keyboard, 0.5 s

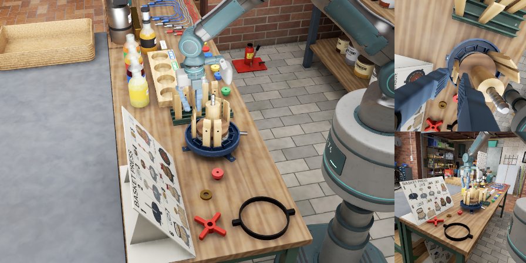R -11 842 1128, 4 100 0, 98 -4 19, 22. Camera 1034, -1 65 76, 100 1 0

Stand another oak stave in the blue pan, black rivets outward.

> d28 r32 w79 e27 j1
